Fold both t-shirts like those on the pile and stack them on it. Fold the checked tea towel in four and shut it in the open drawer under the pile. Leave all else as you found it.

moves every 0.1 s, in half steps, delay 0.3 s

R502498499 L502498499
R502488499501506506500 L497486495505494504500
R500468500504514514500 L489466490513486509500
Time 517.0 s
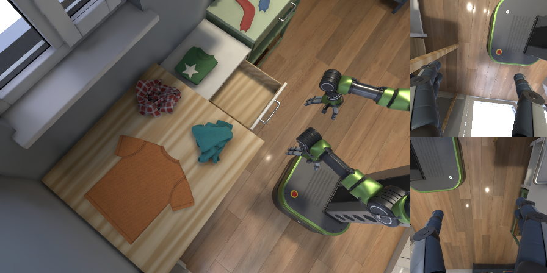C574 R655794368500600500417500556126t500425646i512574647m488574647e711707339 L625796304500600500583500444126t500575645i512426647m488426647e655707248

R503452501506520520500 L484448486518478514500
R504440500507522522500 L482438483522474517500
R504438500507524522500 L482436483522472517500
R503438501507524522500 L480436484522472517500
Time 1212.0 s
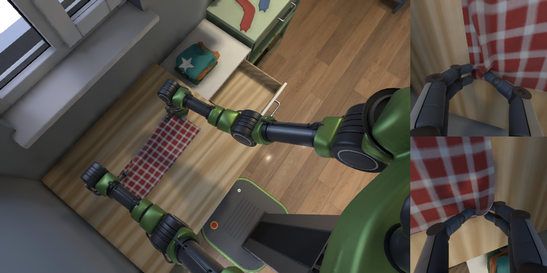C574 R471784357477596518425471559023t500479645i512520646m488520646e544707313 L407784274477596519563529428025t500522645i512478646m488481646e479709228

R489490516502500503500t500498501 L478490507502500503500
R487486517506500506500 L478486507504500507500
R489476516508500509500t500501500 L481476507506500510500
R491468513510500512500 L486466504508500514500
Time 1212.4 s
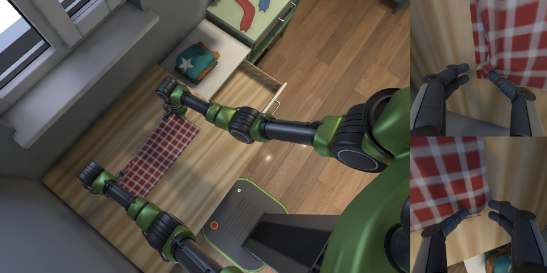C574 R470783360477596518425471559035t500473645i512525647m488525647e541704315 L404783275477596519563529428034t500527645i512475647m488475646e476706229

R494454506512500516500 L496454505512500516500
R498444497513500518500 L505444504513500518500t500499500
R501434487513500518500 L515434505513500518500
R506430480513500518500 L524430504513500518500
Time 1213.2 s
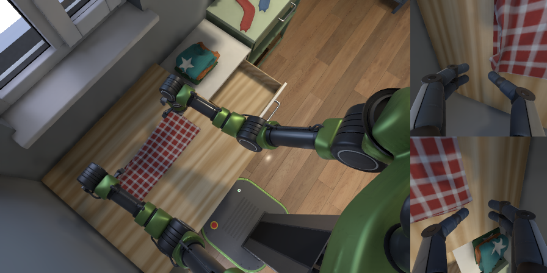C574 R467767361462588530431452554034t500473645i512525647m488525647e549711310 L403767277462587530557548433034t500526645i512475647m488475646e484713224

hold
hold
hold
R502498499497506499500t500499500i500501500m500501500 L503500501
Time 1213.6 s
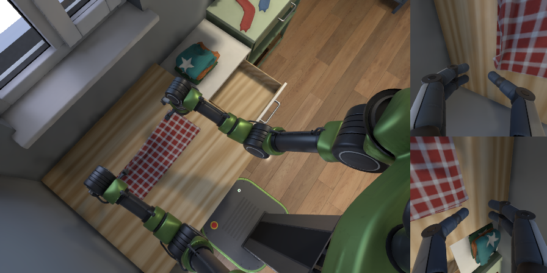C574 R468760358456583534435444551034t500473645i512525647m488525647e556716305 L407760277456583535553555435033t500526645i512475647m488475646e492717220

R501498497493512500500 L504500500499498498500t500496499i500504499m500502500
R498500497489518502500 L504504500t500498500i500502500
R494502499487520501500 L503504501498498497500t500495499i500504499m500503500
R496502500487522501500 L503506501t500501500i500499500m500499500
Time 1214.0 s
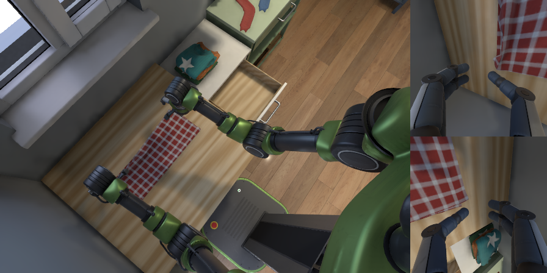C574 R468760358457583534436445553035t500473645i512526647m488525647e555716305 L406760277456583535553555435033t500526645i512475647m488475646e492717220

R496500500487524501500 L506504501498500497500i500500501m500500501
R496502498487526501500 L506506501498498497500t500502501i500499501
R494500499485526502500 L506504501498498497500
R494502499484528501500 L506506501
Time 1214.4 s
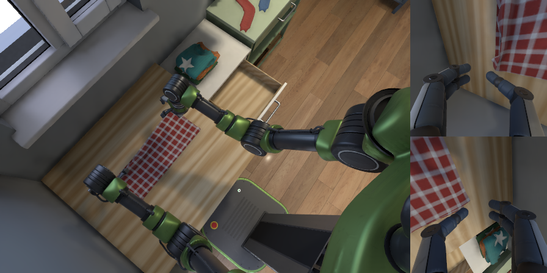C574 R467761358460586533443449565036t500473645i512526647m488526647e553715307 L407761278457584534555553435028t500523645i512477646m488477646e491717220

R496504500484528501500 L506506501499500498500
R494504499482530502500 L506508501500500500500
R494504499482530502500 L506508501
R496504498482530502500 L507508500502498499500
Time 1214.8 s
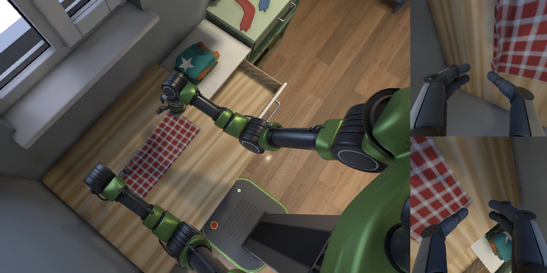C574 R466761358465588531455455577036t500473645i512526647m488526647e552713309 L407763278459585532556552435030t500524646i512477647m488477647e491717221

R497506499482532502500 L507506500
R497506499482532502500 L506506501499498498500
R496506500482532502500 L506508501498498497500
R496506500480532503500 L506508501497498495500
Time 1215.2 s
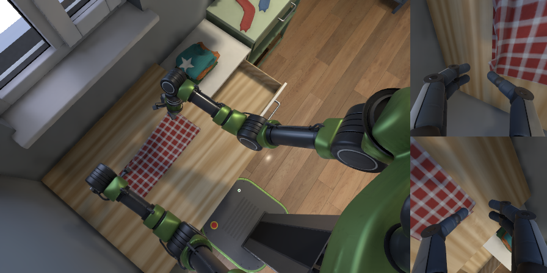C574 R465762358470591528471464589036t500473645i512526647m488526647e550711311 L408764278459585532557552436030t500524646i512477647m488477647e491717221

R496506500479534501500 L506508501497498495500
R497506499481534500500 L506508501
R497506499485532498500 L506508501498498497500
R497508499488530496500 L507508500498498497500
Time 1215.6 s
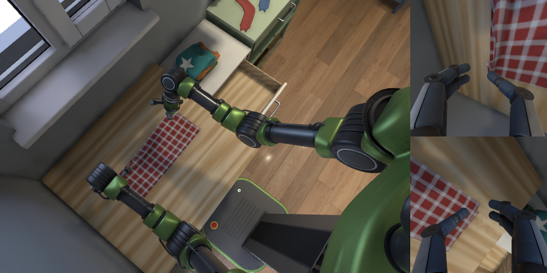C574 R464764358474594523490474596036t500473645i512526647m488526647e549710313 L409766279460587531559550436030t500524646i512477647m488477647e491716221

R497508499487530494500 L506506499497498495500
R496510498489530493500 L504508500
R497510499489530493500 L504506502
R497510499489530493500 L506508501502498499500
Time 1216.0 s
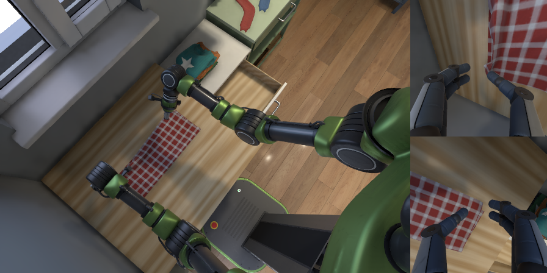C574 R463765358480596518509483598036t500473645i512526647m488526647e548708315 L410768279462588529560547436030t500524646i512477647m488477647e490716222

R497510499489528493500 L506506501
R499510498489528493500 L507508500
R499510498489528493500 L506506501499500498500
R497510499490528495500 L506508501
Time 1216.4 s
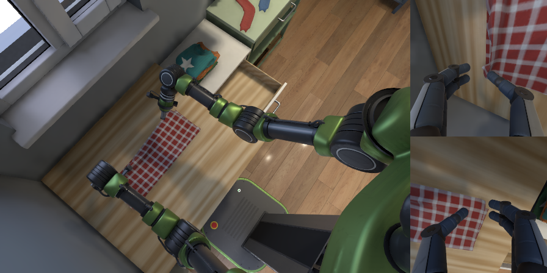C574 R463768358487598514526490596036t500473645i512526647m488526647e546706317 L410769279463589528562546436030t500524646i512477647m488477647e490716223

R498512501490526495500 L504506500498498497500
R500512500491524494500 L504506500
R500510500491522494500 L504504500498498497500
R499508498492522495500 L506504501
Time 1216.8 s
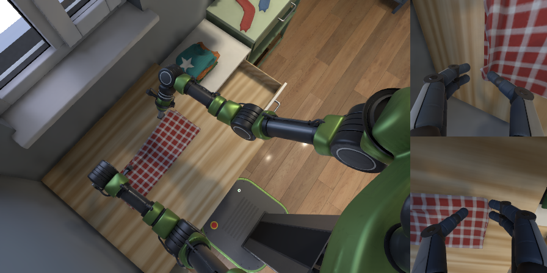C574 R462770358493599509542495591036t500473645i512526647m488526647e544704318 L411771279464589528562545436030t500524646i512477647m488477647e490716223

R500510500492522495500 L506504501498500497500
R500510500492520495500 L506504501
R500508500492516495500 L503504501501500497500
R502504499496510498500
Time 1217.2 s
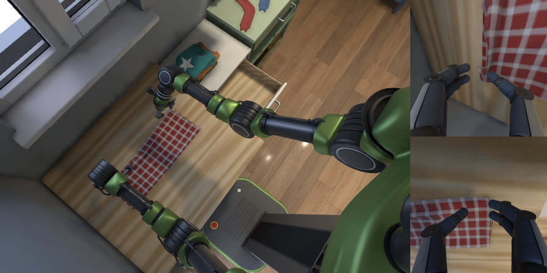C574 R462772358498600504554498584036t500473645i512526647m488526647e542703320 L412772280465590526564543436030t500524646i512477647m488477647e489715224

R502500499497506499500 L502500499499498498500
hold
hold
hold
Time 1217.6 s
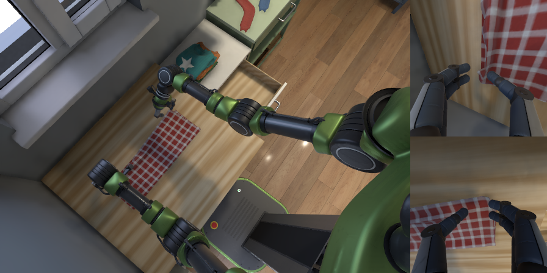C574 R462774358500600500561500579036t500473645i512526647m488526647e541701321 L412773280467591526564542436030t500524646i512477647m488477647e489715224

R503504501 L506504501501502502500
R505510504501498502500 L510510505
R506516506 L514516508499502498500
R507518507 L514518508496500493500
R506522506502498499500 L510520508492500486500
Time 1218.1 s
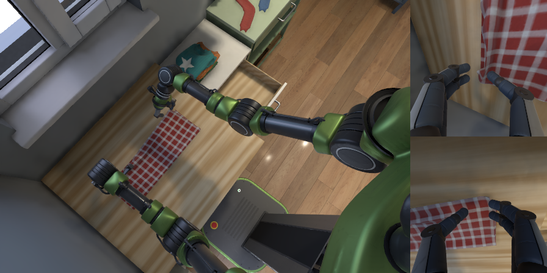C574 R462774358500600500562500579036t500473645i512526647m488526647e541701321 L412773280467591526565542436030t500524646i512477647m488477647e488715224

R506522506 L507524507488500484500
R502524503 L503524505489500486500
R504524502501498502500 L503526501490500488500
R504524500 L502524499494500490500
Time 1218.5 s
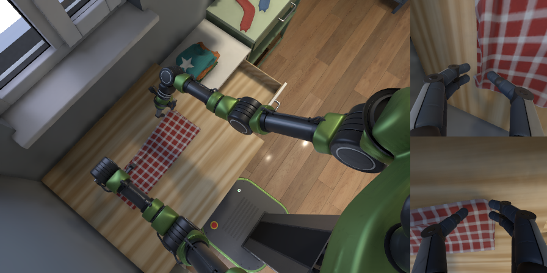C574 R462777359500600500561500579036t500473645i512526647m488526647e541700323 L414777281470592524566538435030t500524646i512477647m488477647e488714226

R504520500 L502520499495500492500
R503512498500500500500 L502514499
hold
hold
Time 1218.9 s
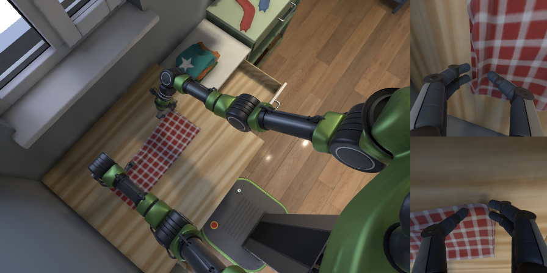C574 R462782360500600501560500580036t500473645i512526647m488526647e539698324 L415781282478596518568528433030t500524646i512477647m488477647e482709230

hold
hold
hold
hold
R503496498
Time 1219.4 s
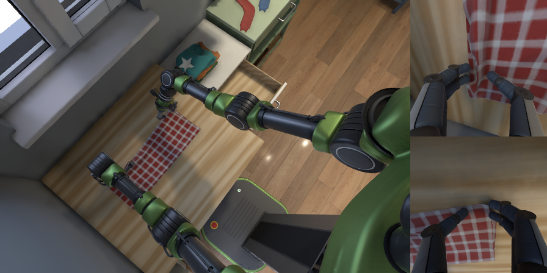C574 R463784360500600501560500580036t500473645i512526647m488526647e538696325 L415783282480597516569526432030t500524646i512477647m488477647e481707232

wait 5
R503502498 Lt500500499
hold
hold
R502498499
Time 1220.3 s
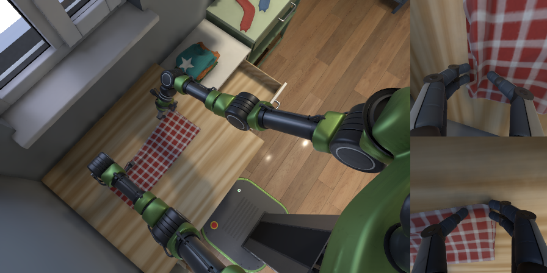C574 R463784360500600501560500580036t500473645i512526647m488526647e538696325 L415783282480597516569526432030t500524646i512477647m488477647e481707232

R501500497 Lt500500501
hold
R502500496
R503500498
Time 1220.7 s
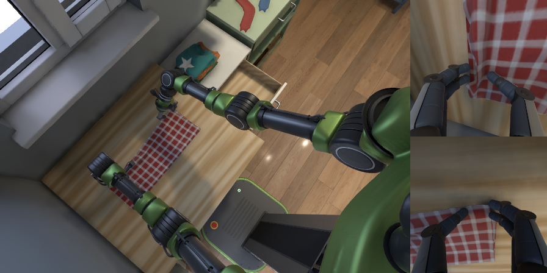C574 R463785360500600501560500580036t500473645i512526647m488526647e538696325 L415783282480597516569526432030t500524645i512477647m488477647e481707232

hold
R503502498
hold
hold
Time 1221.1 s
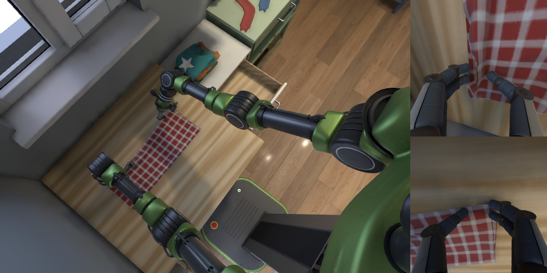C574 R462785360500600501560500580036t500473645i512526647m488526647e537695325 L415783282480597516569526432030t500524646i512477647m488477647e481707232

Lt500501500
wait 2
Rt500500501 Lt500498499i500503499m500503499
Lt500492498i500507498m500507498
Lt500498499i500503499m500503499
Lt500493498i500506498m500506498
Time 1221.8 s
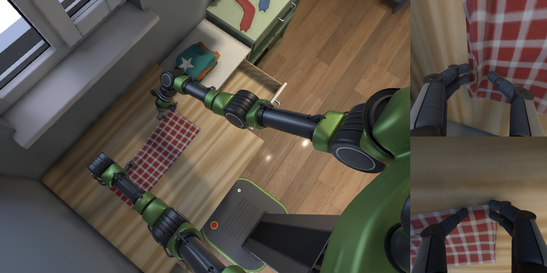C574 R462785360500600500560500580036t500473645i512526647m488526646e537694326 L415783282480597516569526432030t500524646i512477647m488477647e480707232

Lt500501501i500499501m500500501
L503500498t500494499i500505499m500505499
Lt500501501i500500501m500499501
Lt500496499i500504499m500504499
Lt500503501i500498501m500498501
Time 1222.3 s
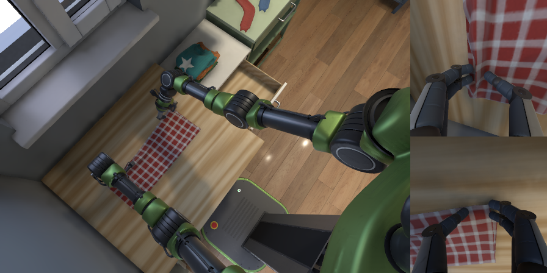C574 R462785360500600500560500580036t500473646i512526647m488526647e537694326 L415783282480597516569526432018t500518644i512482645m488483645e480707232

Lt500497499i500503499m500503499
Lt500500501i500500501m500500501
Rt500499500 Lt500496499i500503499m500503499
Lt500490496i500508497m500508497
Lt500499500i500501500m500501500
Lt500496499i500504499m500504499
L502500499t500502503i500500502m500500502
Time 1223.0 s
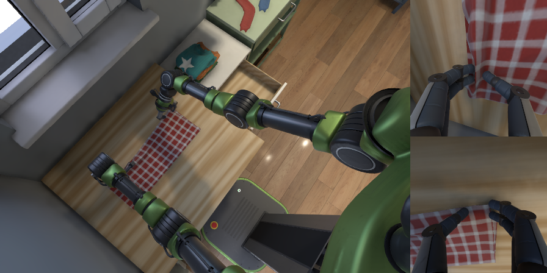C574 R462785360500600500560500580036t500473646i512526647m488526647e537694326 L415784282480597516569526432014t500516644i512485646m488485646e481708232

Li500501502
Lt500500503i500501502m500501502
Lt500498501i500503501m500503501
Lt500496500i500505500m500504500
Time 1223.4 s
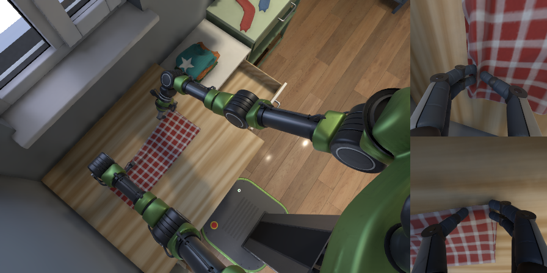C574 R462785360500600500560500580036t500473645i512526647m488526647e537694326 L415784282480597516569526432005t500511643i512489645m488489645e481708232

Lt500495500i500505500m500505500
Lt500495500i500506500m500505500
Lt500495500i500505500m500505500
Lt500494500i500506500m500506500
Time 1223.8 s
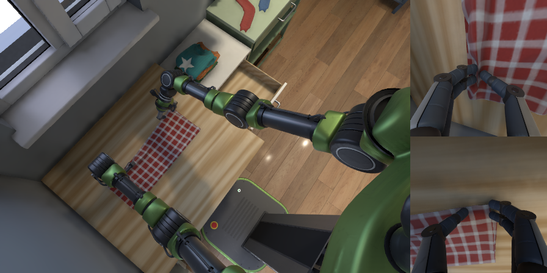C574 R462785360500600500560500580036t500473645i512526647m488526647e537694326 L415784282480597516569526432002t500510645i512491647m488491647e481708232

Lt500494499i500504499m500505499
Lt500486493i500511495m500511495
Lt500476486i500520490m500520490
Lt500471481i500525486m500524486
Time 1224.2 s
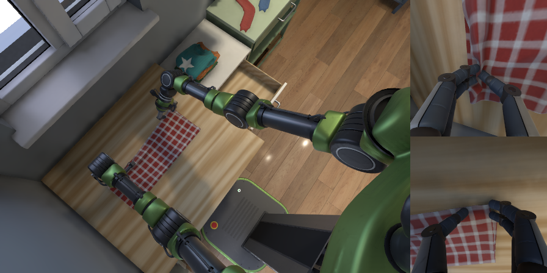C574 R462785360500600500560500580036t500473645i512526647m488526647e537694326 L415784282480596516569526432000t500508646i512494648m488493648e481708232

Li500524487m500524487
hold
L503500498
Rm500501501
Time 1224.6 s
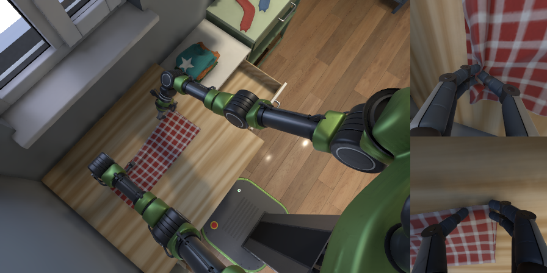C574 R462785360500600500560500580036t500473645i512526647m488526647e537694326 L415784282480597516569526432000t500506646i512495648m488495648e481708232

hold
hold
Rm500499500
hold
Rm500499499
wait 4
R505504497t500503499i500497499m500498500
R504504495t500509498i500493498m500494499
R501504494t500516495i500487497m500488497
R501502494t500524491i500481494m500482494 L502500499
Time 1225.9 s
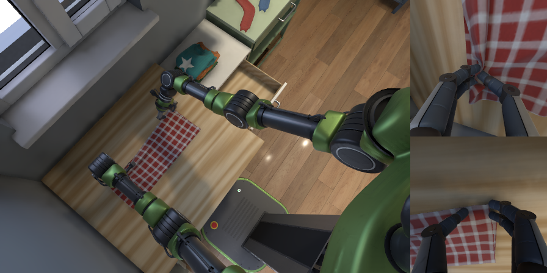C574 R462785360500600500560500580036t500473645i512526647m488525646e537694326 L415784282480597516569526432000t500506646i512495648m488495647e481708231

R500502493t500522491i500482494m500482494
Ri500487496m500486496
R500500493t500508498i500492498
R500500493t500502501i500498501m500495500
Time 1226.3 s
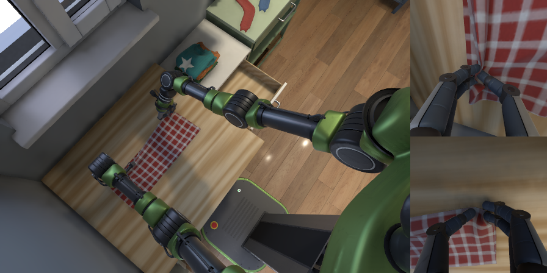C574 R462786359500600500560500580005t500490640i512512643m488512643e536694326 L415784282480597517569526432000t500506646i512495648m488495647e481708231

R500500493t500502501i500498501
R500502493t500501501i500499501m500496500
R500502493t500508497i500492498m500490497
R502504492t500511495i500490496m500487495
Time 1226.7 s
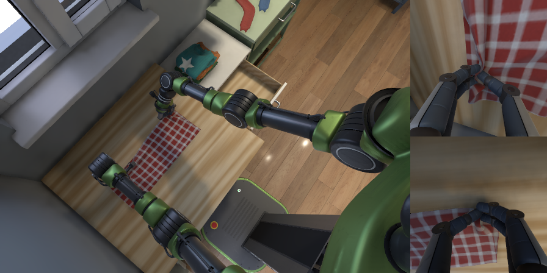C574 R462786359500600501560500580000t500497638i512505641m488508643e535693326 L415784282480597516569526432000t500506646i512495648m488495647e481708231

R502504492t500512494i500489495m500486494
R502504492t500512494
R501504490m500485494
hold
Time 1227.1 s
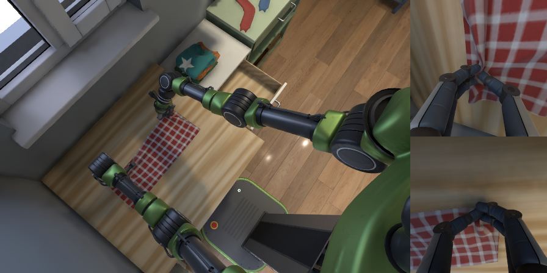C574 R461786358500600501560499580000t500497639i512503643m488508643e534692326 L415784282480596516569526432000t500506646i512495648m488495647e481708231

R504502491t500512494i500490496
hold
R505504492i500490495
Rt500513493m500484494
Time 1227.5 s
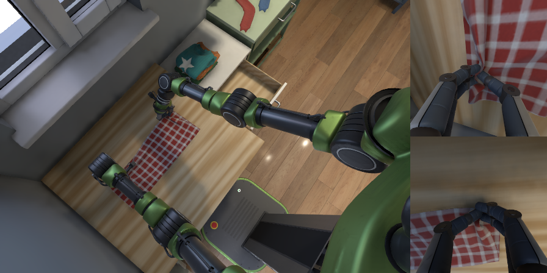C574 R460786358500600501560499580000t500498639i512503642m488508643e534691326 L415784282480596516569526432000t500506646i512495648m488495647e481708232

hold
Ri500490495
hold
hold
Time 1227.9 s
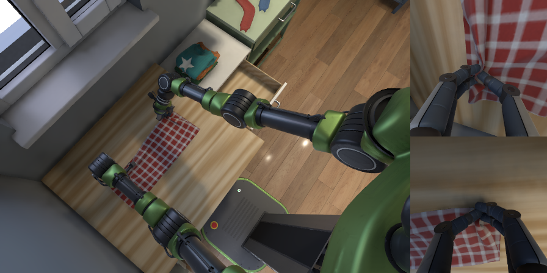C574 R460786357500600501560499580000t500498640i512502643m488508644e534692325 L415784282480596516569526432000t500506646i512495648m488495647e481708231

R507498496 L502494499502500503500
R510488494 L503486498503500505500
R512478493m500484493 L505478497505500508500
R514470492i500489495 L506472494509500511500
R514468492 L506472494510500512500
R514468492501500502500t500514492 L507472493510500512500
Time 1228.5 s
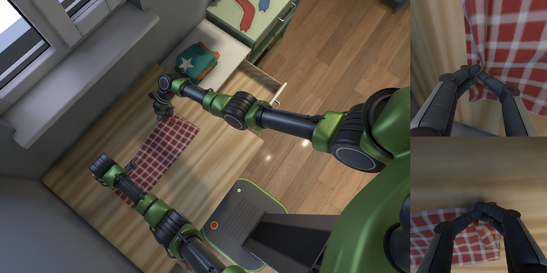C574 R460786357500600501560499580000t500498640i512502643m488507644e535694324 L415783282478596517569527433000t500506646i512495648m488495647e482709231

R514470492502500503500 L508474495510500512500
R514470492502500503500 L508474495509500511500
R515472490503500505500 L508476495509500511500
R515472490503500505500 L509476492506500510500
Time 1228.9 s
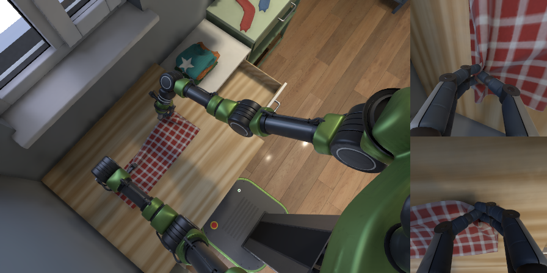C574 R462781356499600501560500580000t500497640i512502643m488507645e541701321 L416779281472593522567536434000t500506646i512495648m488495647e487713226

R517478489503500505500 L509480492506500510500
R515478490 L509480492506500510500
R514482492504500502500 L509484492
R512486493504500502500 L507486493
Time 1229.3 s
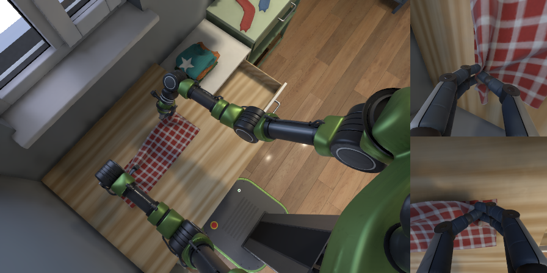C574 R465775354496600503560500580000t500498640i512502643m488507645e547707317 L417774280465590528564544437000t500506646i512495648m488495647e493717222

R507490493 L504492495
hold
hold
hold
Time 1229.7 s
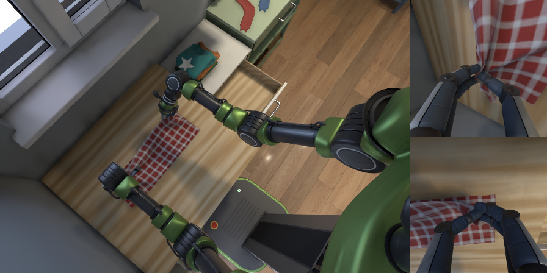C574 R467773353495600505560499580000t500498640i512502643m488507645e550710314 L418771279462588530562548438000t500506646i512495648m488495647e496719219

hold
hold
hold
R500500500
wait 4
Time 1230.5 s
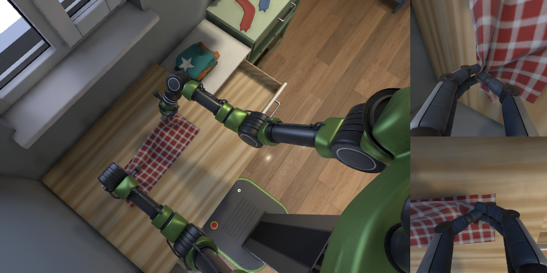C574 R467772353495600505560499580000t500498640i512502643m488507645e551711313 L418771279462588530562548438000t500506646i512495648m488495647e496719219

R503500501 L500502500499500498500
R503502501499500498500 L498506501498500497500
R501506502 L497508502498500497500
R500508500496500498500 L498510504497500495500
R500508500 L499512503497500495500
R501508502498500497500 L499514503497500495500
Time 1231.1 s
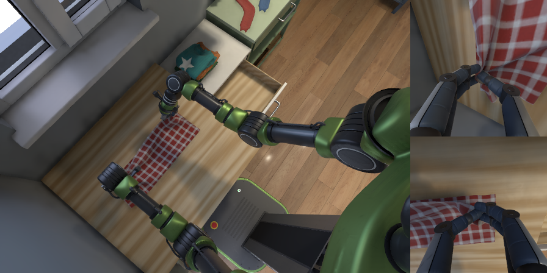C574 R467773353495600505560499580000t500498640i512502643m488507645e551711314 L418772279463588529562547437000t500506646i512495648m488495647e495719220

R501510502498500497500 L501514502497500495500
R499510503498500497500 L501516502497500495500
R499512503498500497500 L501516502494500494500
R499514503498500497500 L501516502494500494500
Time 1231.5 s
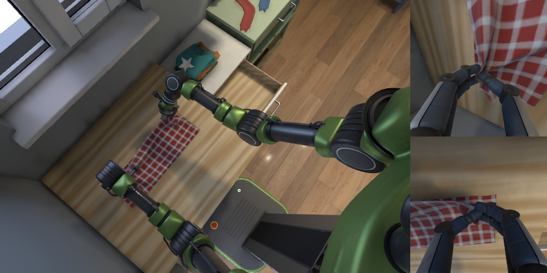C574 R466774353496600503560500580000t500498640i512502643m488507645e549709315 L417774280466590527564544437000t500506646i512495648m488495647e493717222

R499514503498500497500 L501516502494500494500
R498514504 L503520501497500495500
R499514503499500498500 L506518501497500495500
R499516503 L507518500497500495500
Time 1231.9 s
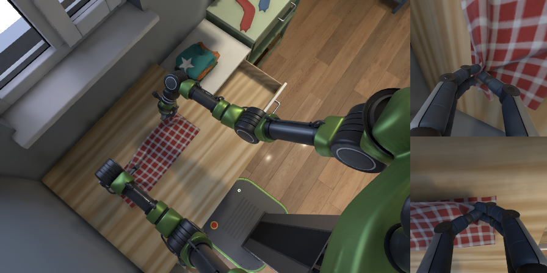C574 R466777354499600502560499580000t500498640i512502643m488507645e547707317 L417777280469592525565540435000t500506646i512495648m488495647e491716224

R499516503 L509516499
R499516503 L510516496498500497500
R501516502 L511512495
R501514502 L516510492
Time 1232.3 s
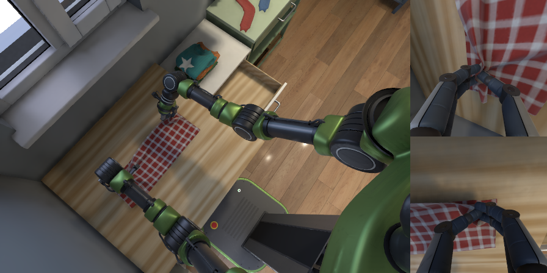C574 R466780355500600501560499580000t500498640i512502643m488507645e545705318 L418781281472593522567536434000t500506646i512495648m488495647e489715225

R501512502 L520506490
R500510500 L520504490
L513502494
hold
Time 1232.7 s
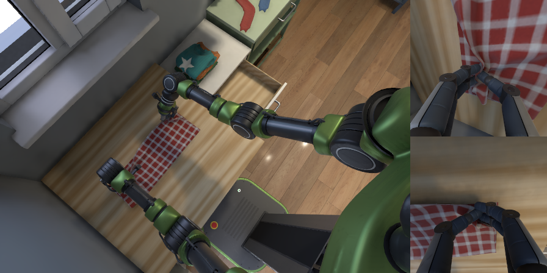C574 R465783355500600501560499580000t500498640i512502643m488507645e543704319 L420783280473594521567534434000t500506646i512495648m488495647e490715225

hold
Lt500473483
R503498498
hold
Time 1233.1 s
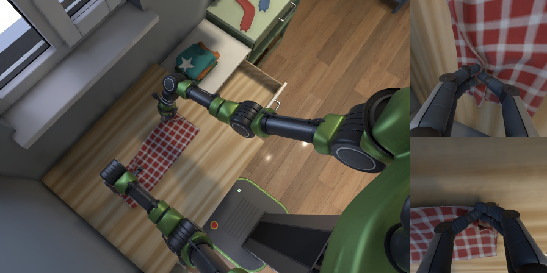C574 R465785356500600501560499580000t500498640i512502643m488507645e543703320 L422784279473594521567534434000t500506646i512495648m488495647e492716224

hold
hold
hold
hold
R502500499
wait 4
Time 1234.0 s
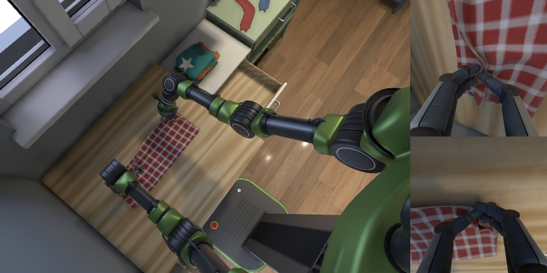C574 R465785355500600501560499580000t500498640i512502643m488507645e543703320 L422784279473594521567534434000t500506646i512495648m488495647e492716224

Rt500512494i500491495m500486494
R506496501t500503499i500500499m500494498
R507496503t500489504i500511502m500506501
R508496505t500485505i500514503m500509502
R506498506t500481505i500515503m500513502
R506498506t500488503i500510502m500509501
R505498504t500493501i500508501m500507501
